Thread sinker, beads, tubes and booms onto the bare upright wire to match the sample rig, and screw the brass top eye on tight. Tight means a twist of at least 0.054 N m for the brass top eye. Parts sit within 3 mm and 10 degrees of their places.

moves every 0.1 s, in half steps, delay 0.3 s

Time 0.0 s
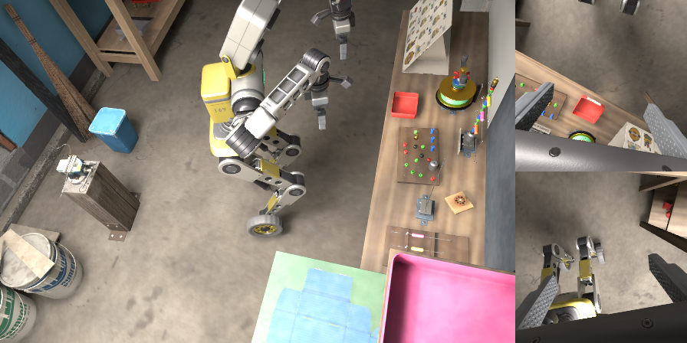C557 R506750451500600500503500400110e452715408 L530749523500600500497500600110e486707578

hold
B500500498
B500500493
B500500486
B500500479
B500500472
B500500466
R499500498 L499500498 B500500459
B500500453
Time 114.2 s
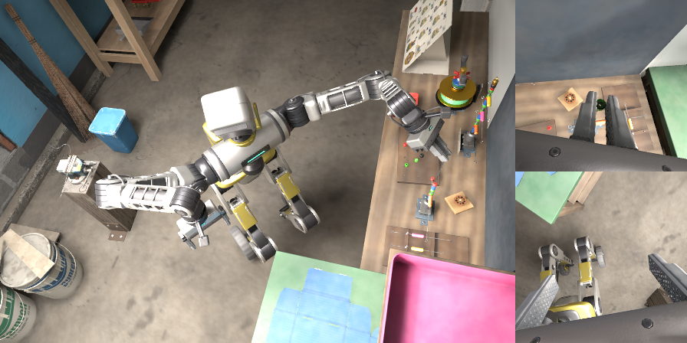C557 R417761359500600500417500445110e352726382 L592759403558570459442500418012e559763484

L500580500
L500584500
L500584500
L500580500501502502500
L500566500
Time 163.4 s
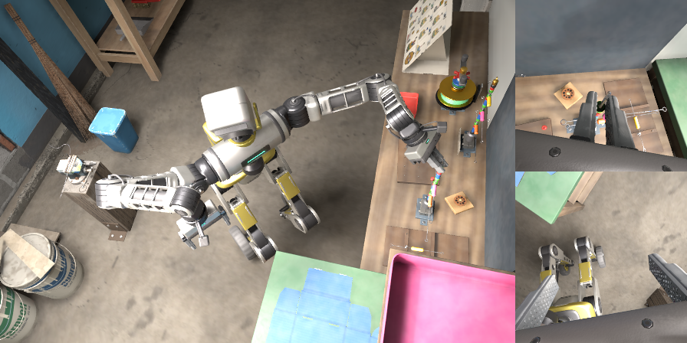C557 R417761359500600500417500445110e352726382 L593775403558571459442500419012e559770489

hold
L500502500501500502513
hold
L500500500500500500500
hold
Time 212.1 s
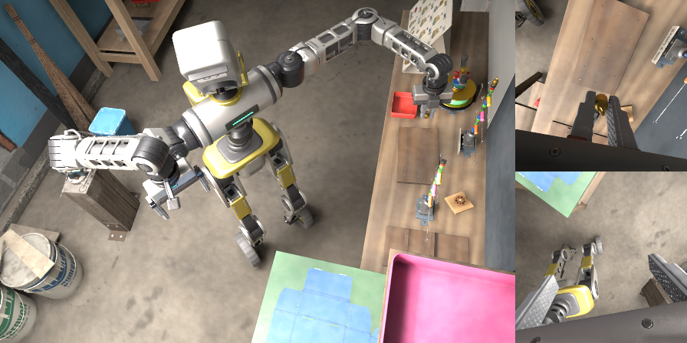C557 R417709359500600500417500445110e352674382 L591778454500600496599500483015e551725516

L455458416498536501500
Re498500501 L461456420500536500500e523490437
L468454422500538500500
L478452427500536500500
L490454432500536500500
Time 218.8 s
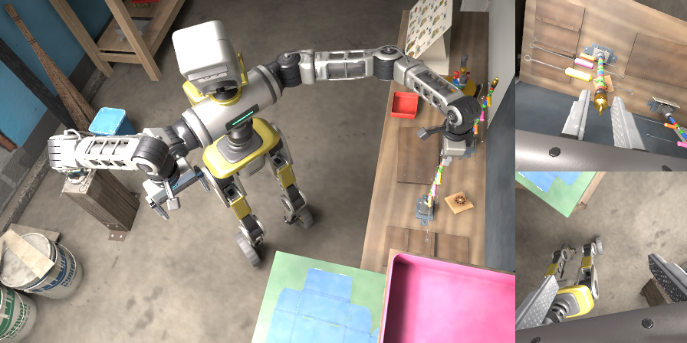C557 R417709359500600500417500445110e352673382 L591761404500600500502500600026e559720466

L500498500500398500500
L500498500500396500500
L500500500500396500500
L500500500500398500500
L500500500500398500500
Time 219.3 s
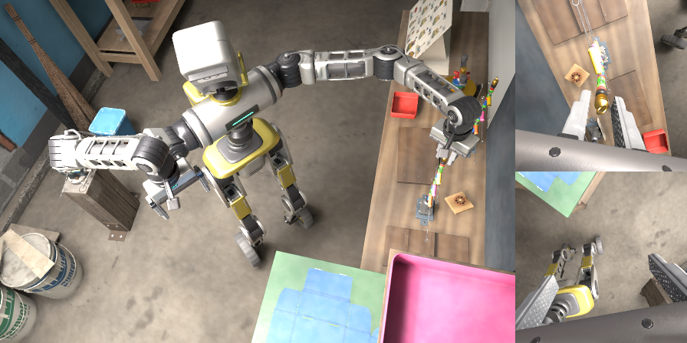C557 R417709359500600500417500445110e352674382 L591761404499600500420499560026e559720466

L500500500499398498500
L500502500500398500500
L500502500500398500500
L500500500500398500500
L500498500500398500500
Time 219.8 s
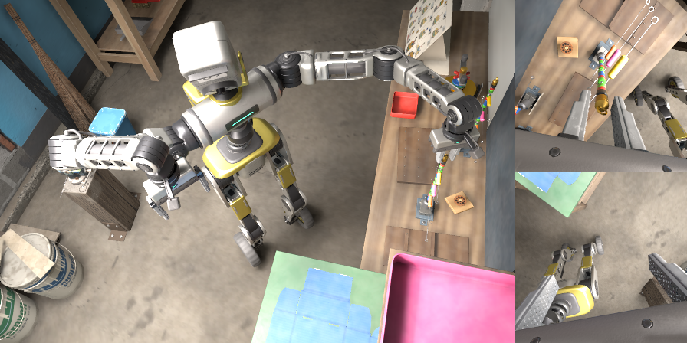C557 R417709359500600500417500445110e352674382 L591761404500600500405500470026e559721467

L500500500500398500500e499494504
L500500500500398500500
L500500500500398500500
L500500500500398500500
L500500500500398500500
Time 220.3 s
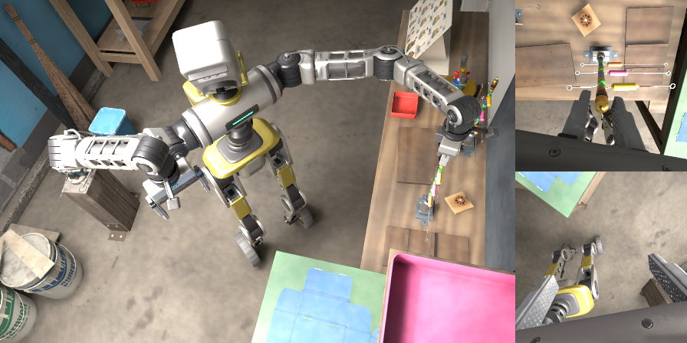C557 R417709359500600500417500445110e352673382 L591761404500600499468499405026e559720467

L500500500500396500500
L500500500500396500500
L499500498500398500500
L499500498500398500500
L500500500500404500500
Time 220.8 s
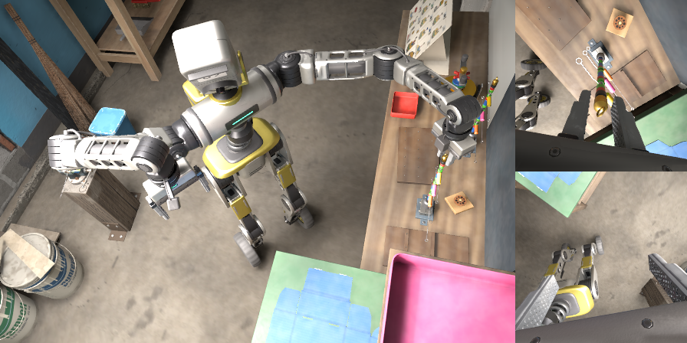C557 R417709359500600500417500445110e352673382 L591761404500600500559499419026e559721467

L501500502500440500500
L500500500500478500500
hold
L500500500501500502495
hold
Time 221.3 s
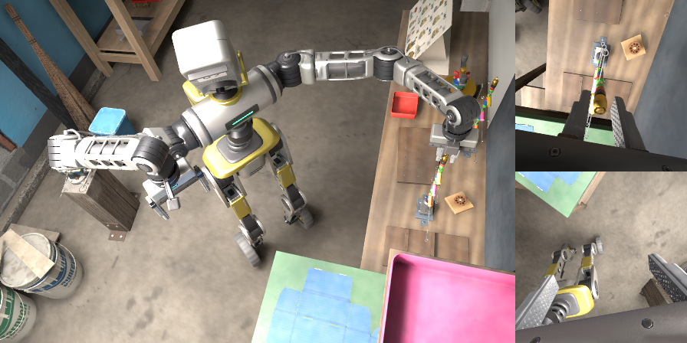C557 R417709359500600500417500445110e352673382 L591761404501600500596499471026e559721467

L500500500500502500495
hold
L500500500500500500495
hold
L502500499500506500500
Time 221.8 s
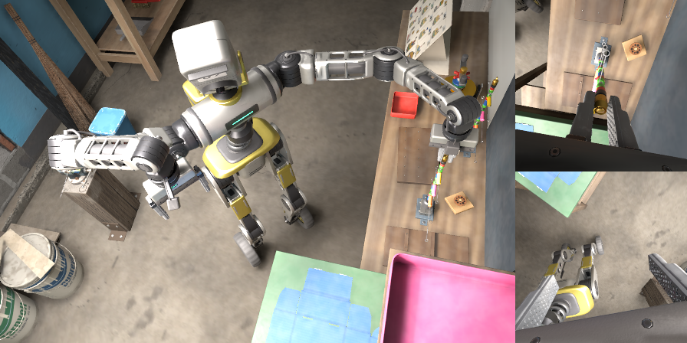C557 R417709359500600500417500445110e352673382 L591761404500600500595500470017e559721467

L502500499500542500500
L502500499500580500495
L502500499500598500500
L502500499500602500500
L502500499500604500504
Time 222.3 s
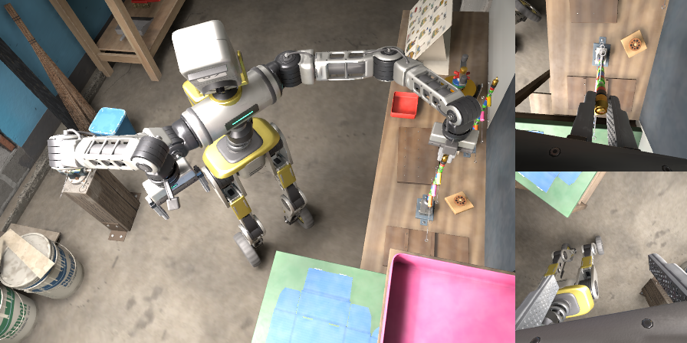C557 R417709359500600500417500445110e352673382 L591761404500600500583500444015e559721466

L502500499500604500500
L502500499498604501500
L502500499498604501500
L502500499499604498500
L502500499499602498500
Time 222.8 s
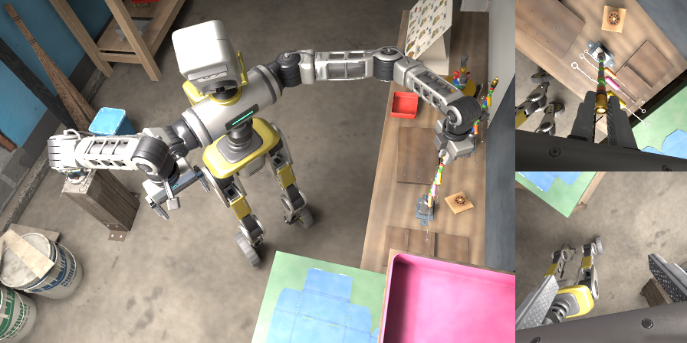C557 R417709359500600500417500445110e352673382 L591761404500600500503500400015e559721466

L502500499500602500500
L500500500500602500500
L500500500500602500500e500492500
L500500500500602500500
L502500499500604500500
